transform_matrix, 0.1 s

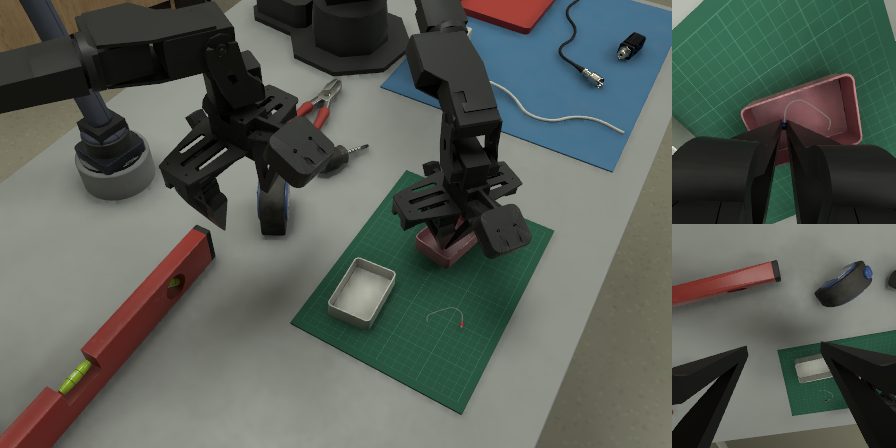R 283 -25 150, 3 1 -100, 1 100 1, 66. L 439 161 17, -1 0 -100, 50 87 -1, 4. Camera 644 -341 660, -39 52 -76, 80 60 0
right matrix: -0.999 0.015 0.034 0.283 0.015 1.000 0.011 -0.025 -0.033 0.012 -0.999 0.150; gripper: 0.066
left matrix: -0.868 0.497 -0.008 0.439 0.497 0.868 -0.002 0.161 0.006 -0.006 -1.000 0.017; gripper: 0.004

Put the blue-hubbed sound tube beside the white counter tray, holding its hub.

right matrix: -0.999 0.015 0.034 0.283 0.016 1.000 0.012 -0.025 -0.034 0.013 -0.999 0.150
left matrix: -0.868 0.497 -0.011 0.440 0.497 0.868 0.000 0.160 0.010 -0.005 -1.000 0.025; gripper: 0.000
